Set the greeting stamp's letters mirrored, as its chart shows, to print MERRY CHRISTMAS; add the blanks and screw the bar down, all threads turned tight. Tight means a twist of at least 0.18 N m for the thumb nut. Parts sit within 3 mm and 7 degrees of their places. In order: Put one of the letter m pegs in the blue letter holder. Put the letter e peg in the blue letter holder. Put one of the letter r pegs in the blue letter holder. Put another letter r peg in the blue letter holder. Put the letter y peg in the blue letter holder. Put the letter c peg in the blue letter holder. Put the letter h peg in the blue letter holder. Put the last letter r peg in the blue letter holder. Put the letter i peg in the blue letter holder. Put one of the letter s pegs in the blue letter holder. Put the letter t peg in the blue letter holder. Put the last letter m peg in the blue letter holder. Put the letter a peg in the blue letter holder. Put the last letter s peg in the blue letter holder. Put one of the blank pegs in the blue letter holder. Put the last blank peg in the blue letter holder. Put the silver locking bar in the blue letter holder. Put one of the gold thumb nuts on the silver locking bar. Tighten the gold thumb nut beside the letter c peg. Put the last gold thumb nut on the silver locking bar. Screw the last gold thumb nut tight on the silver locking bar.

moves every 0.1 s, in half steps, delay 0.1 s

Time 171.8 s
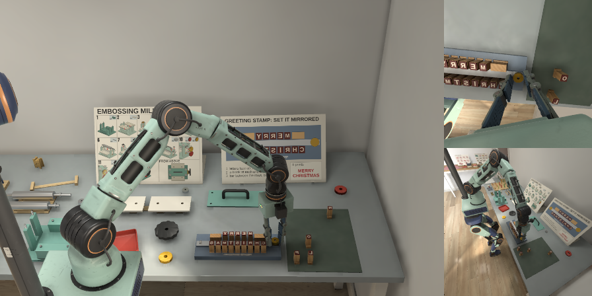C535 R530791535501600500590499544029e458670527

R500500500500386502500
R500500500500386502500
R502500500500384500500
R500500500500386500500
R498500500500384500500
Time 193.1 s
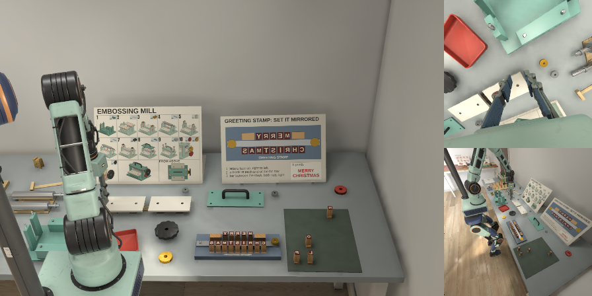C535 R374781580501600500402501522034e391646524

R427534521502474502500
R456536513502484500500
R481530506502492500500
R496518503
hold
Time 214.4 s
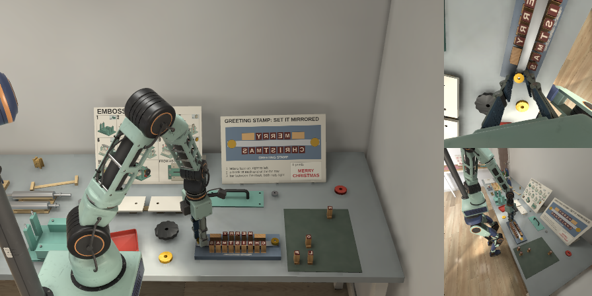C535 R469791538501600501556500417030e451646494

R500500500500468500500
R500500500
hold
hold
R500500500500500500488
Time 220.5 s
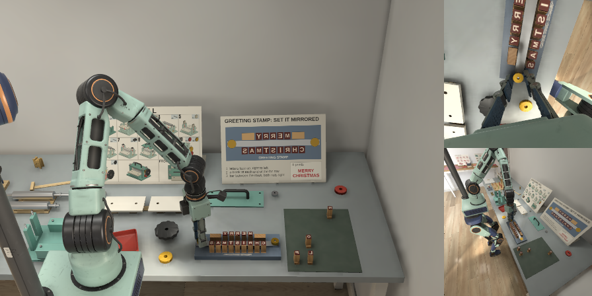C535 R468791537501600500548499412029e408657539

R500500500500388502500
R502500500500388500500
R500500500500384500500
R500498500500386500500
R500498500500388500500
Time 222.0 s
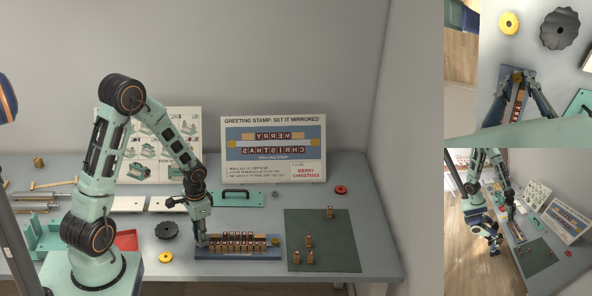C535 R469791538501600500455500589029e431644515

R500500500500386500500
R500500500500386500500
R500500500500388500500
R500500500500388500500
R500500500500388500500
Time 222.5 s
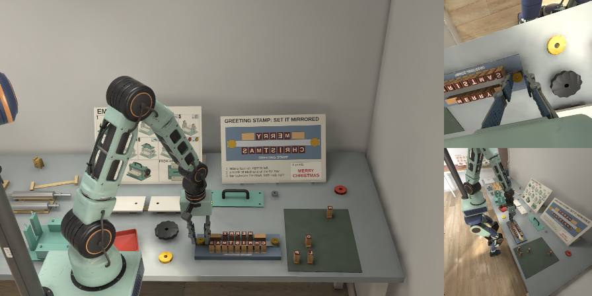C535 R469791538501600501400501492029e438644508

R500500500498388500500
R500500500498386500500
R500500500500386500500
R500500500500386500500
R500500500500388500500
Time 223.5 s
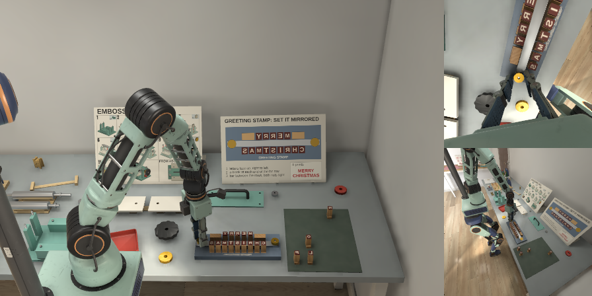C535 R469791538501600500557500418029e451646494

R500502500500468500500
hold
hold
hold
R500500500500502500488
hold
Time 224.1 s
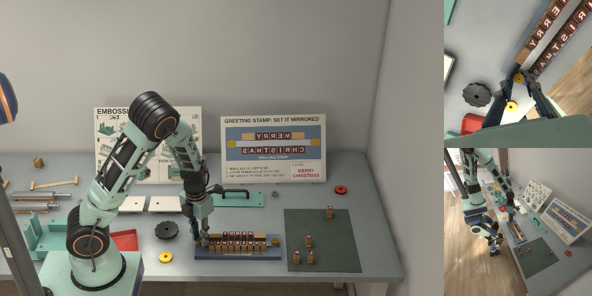C535 R469791538501600500574499433029e453647492

hold
hold
hold
hold
R498498502500518502500
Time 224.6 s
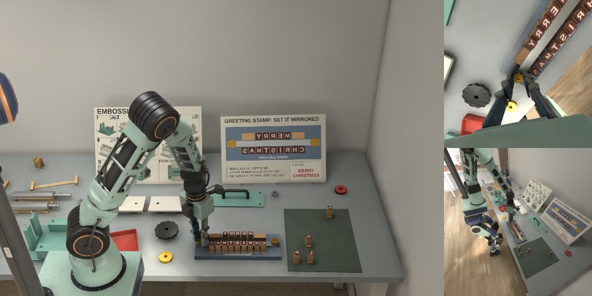C535 R469791537501600500573499432024e453647492

R498498500502554502500
R498498500502584500500
R498498500500602500500
R498498500500612500500
R498498500500616500500
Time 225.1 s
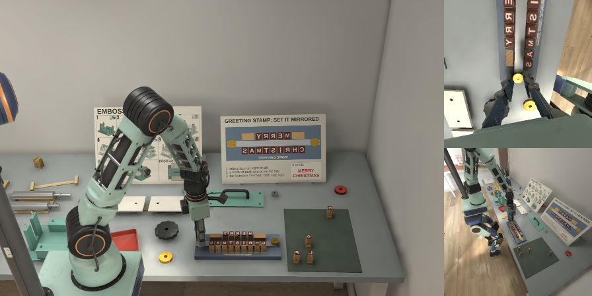C535 R469791537501600501527500404024e449646496

R498498500500614500504
R498498500500614500500
R498498500500614500500
R498498500500614500500
R498498502502616500500
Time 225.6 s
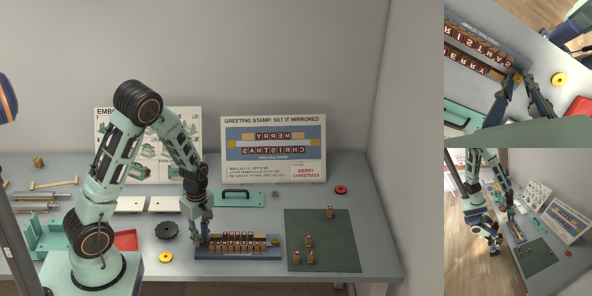C535 R469791537501600500421501439025e443644503

R498498502502614500500
R498498502500614500500
R500498502500616500500
R500498500500612500500
R500498500500612500500
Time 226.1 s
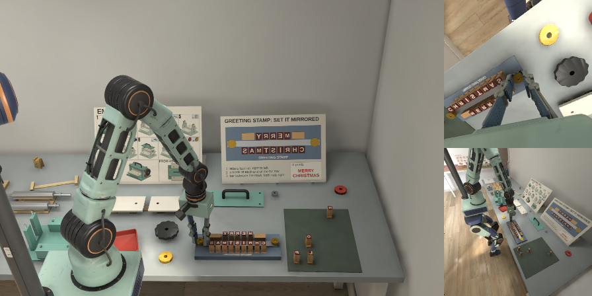C535 R469791537501600500409501540025e436644510

R500498500500614500500
R500498500500614500500
R500498500500614500500
R500498500500614500500
R500498500500614500500
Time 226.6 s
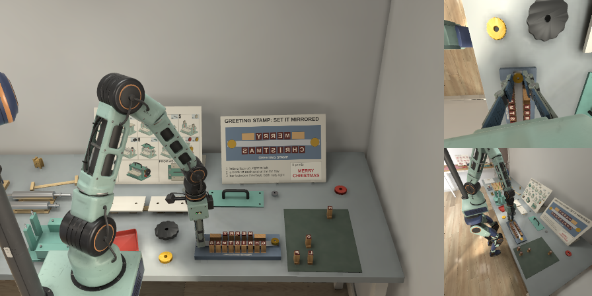C535 R469791537501600500491500600025e430645517

R500498498500614500500
R500498498500612498500
R500498498500614498500
R500498498500614500500
R500498498500612500500e465516536
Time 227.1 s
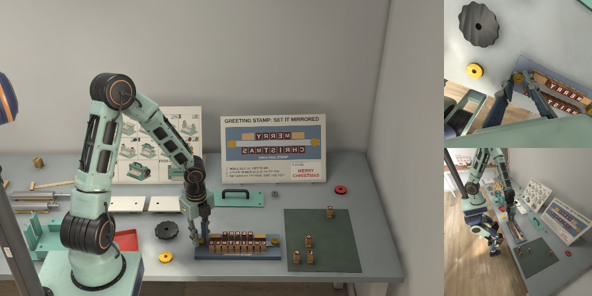C535 R469791537500600500584500555025e423647524

R500498498498612500500
R498498498498612500500
R498498498498614500500
R498498498498614500500
R498498498498612500500
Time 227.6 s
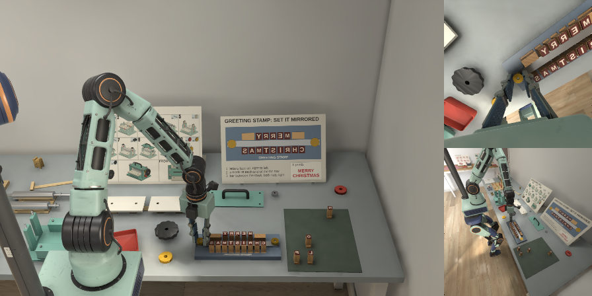C535 R469791537500600500593500462025e414652533

R498498498498612500500
R498498498500608500500
R498498498500596500500
R498498498498568500500
R498498498498534500500
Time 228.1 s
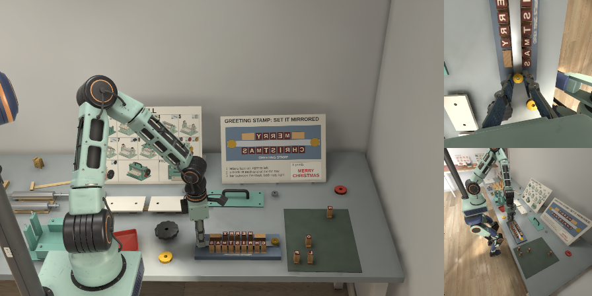C535 R469791537500600501519501402025e407659541

hold
hold
R498498498500498500510
R498498498500500500504
hold
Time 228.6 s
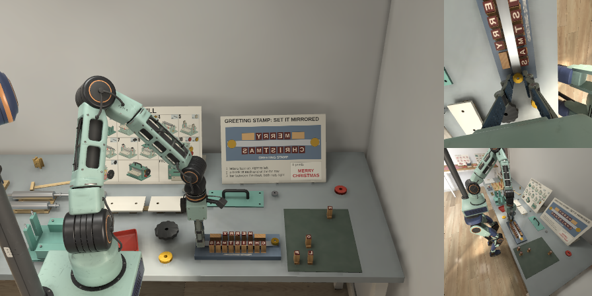C535 R469791537501600501504501400028e406660543

hold
R500502500498492502500
R500502502498462502500
R500500502500428500500
R500500502502404500500
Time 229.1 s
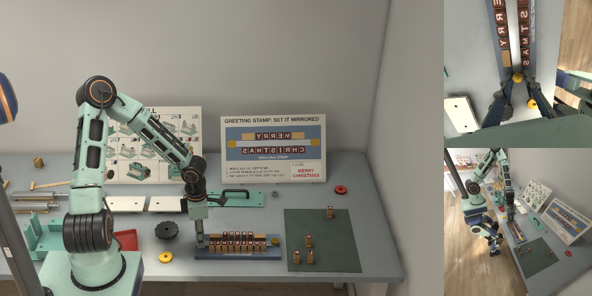C535 R468791537500600499523500403029e406660542

R500500500500390500500
R500500500500382500500
R500498500500384500500
R500498500500382500500
R500500500500382500500
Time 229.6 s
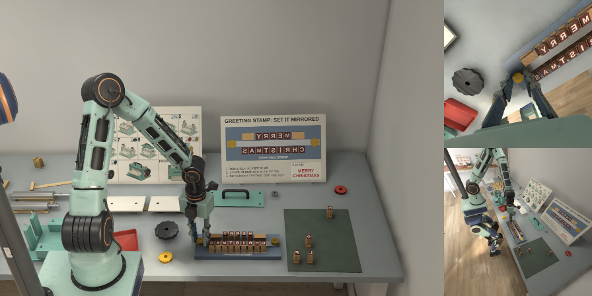C535 R469791537500600500595499470029e414652534

R500500500500382500500
R500500500500384500500
R500500500500384500500
R500500500500384500500
R500498500500382502500
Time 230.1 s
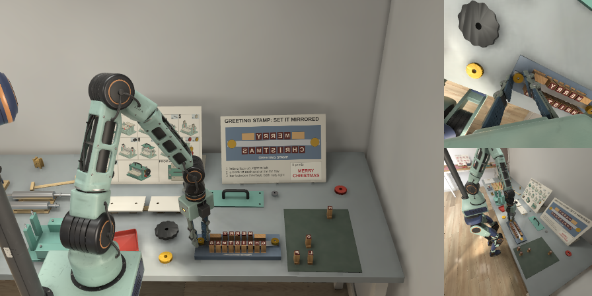C535 R469791537501600500577499564029e422647525

R500498500500384502500
R502500500500386500500
R500500500500386500500
R498500500500382500500
R500500500500384500500
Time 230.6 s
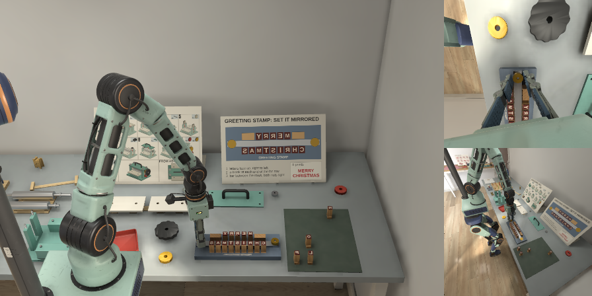C535 R469791537501600500468500595029e430645517

R500500500500382500500
R500500502500384500500
R500500500500384500500
R500500500500382500500
R500500500500384500500
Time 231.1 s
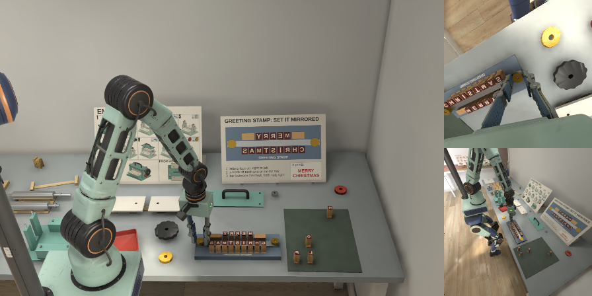C535 R469791537501600501401501514029e436644510

R500500500500386500500
R500500500500396500500
R500500500500412500500
R500500500500448500500
R500500500500482500500
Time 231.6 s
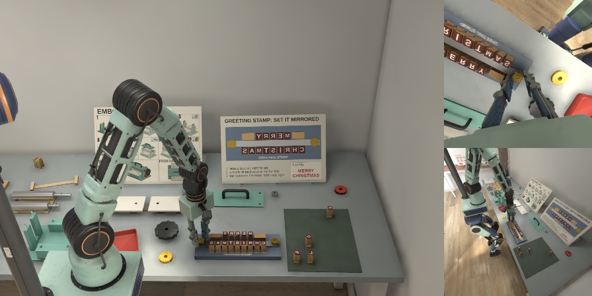C535 R469791538501600501430501429029e442644503

hold
hold
R500500498500502500484
hold
R500500500
hold
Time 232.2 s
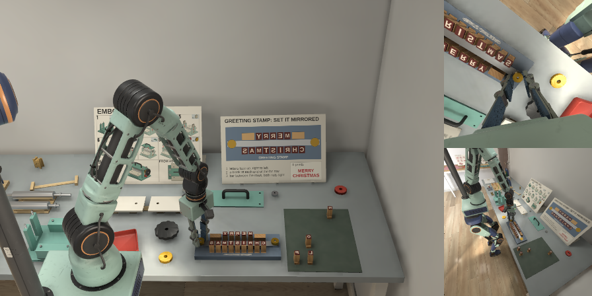C535 R469791537501600501432501427025e443644503

hold
hold
R500500500500506500500
R500500500500534500500
R500500500500568500500
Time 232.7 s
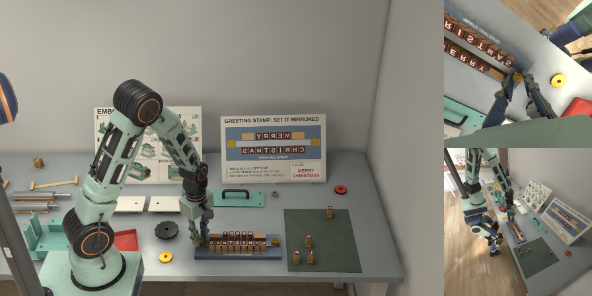C535 R469791537501600501431501428024e443644503

R500500500500594500500
R500500500500608500500
R500500498500612500500
R500500498500612500500
R498500498500610502500
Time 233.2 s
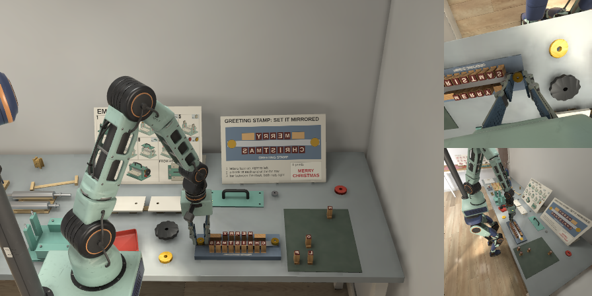C535 R469791538501600501400501506024e437644509

R498500498500614502500
R498500498500614502500
R498500500500614502500
R498500500500610500500
R496500500500612500500
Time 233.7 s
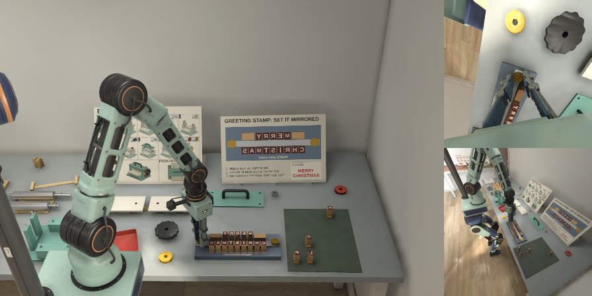C535 R469791537501600500455500590024e431645515

R496500500500614500500
R496500500502614500500
R496500500502612500500
R496500501502612500500
R496500501500614500500
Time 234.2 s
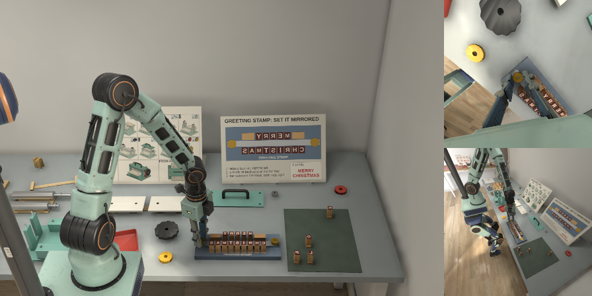C535 R469791537501600500547500588024e424647523

R498500502500612500500
R498500502500612500500
R498500502500610500500
R498500502500600500500
R500500502500586500500
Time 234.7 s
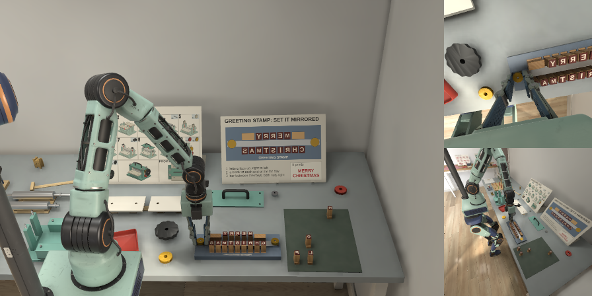C535 R469791537500600500600500502024e417651531

R500500502500550500500
hold
R500500502500502500500
hold
R500500502500502500500
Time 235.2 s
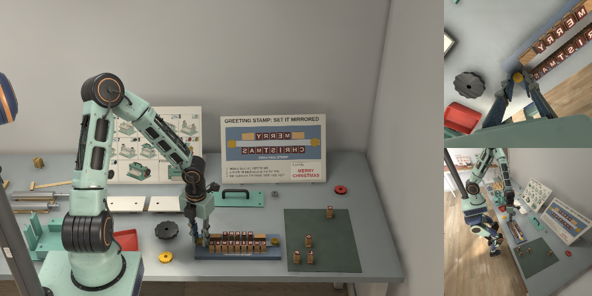C535 R469791537500600500588500453024e414653534

R500500502500520500500
R500500502500538500500
R500500502500552500500
R500500502500562500500
R500500502500566500500
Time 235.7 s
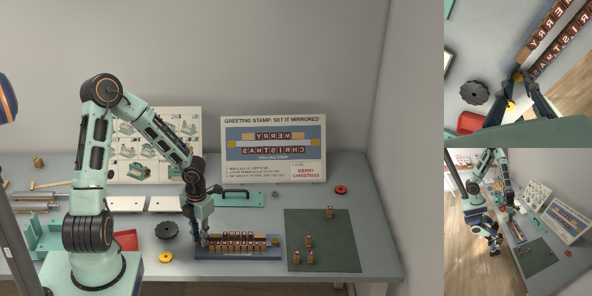C535 R468791537500600500574500433024e412654536

R500500500500494500500
hold
hold
hold
hold
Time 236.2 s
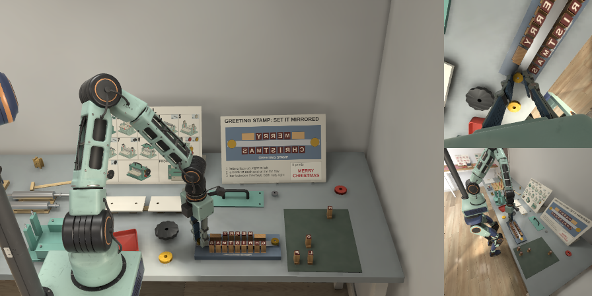C535 R469791537500600500566500425024e411655537

R498500498500498500510
R498500498500498500505
hold
hold
hold
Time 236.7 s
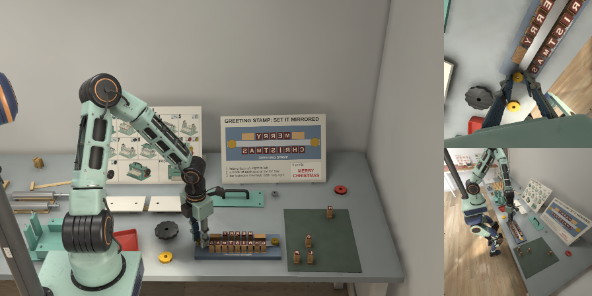C535 R468791537500600500567500426029e411655537

R500488500
R500474502
R500446500
R500420500
R500402500
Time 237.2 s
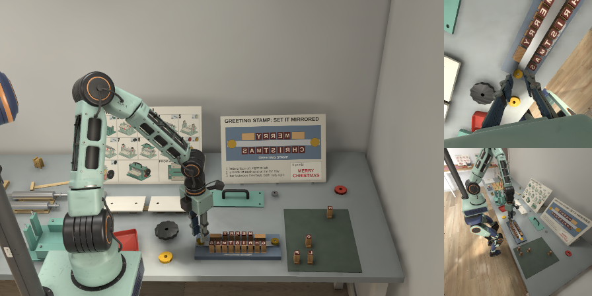C535 R468783537500600500567500426029e408652534

R500398500
R500408502
R500424500
R502450500498500500500
R502468500
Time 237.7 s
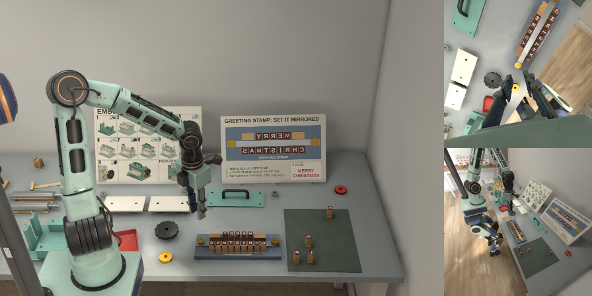C535 R468759537501600500567500426029e397642519

R500484500
hold
hold
hold
hold
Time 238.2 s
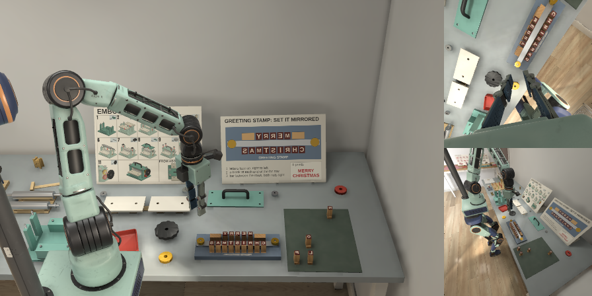C535 R468756537501600500567499426029e395641517

hold
hold
hold
hold
hold
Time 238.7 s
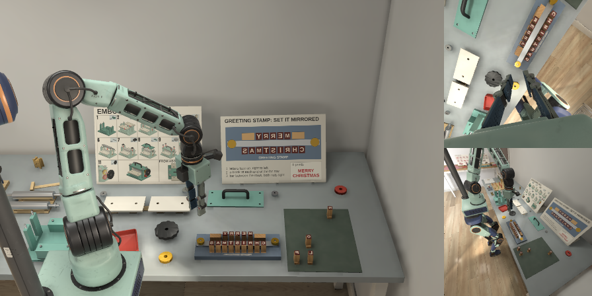C535 R468756537501600500567499426029e395641517

hold
hold
hold
hold
hold
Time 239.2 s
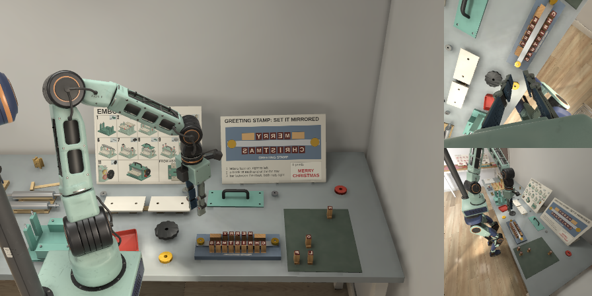C535 R468756537501600500567499426029e395641517

done
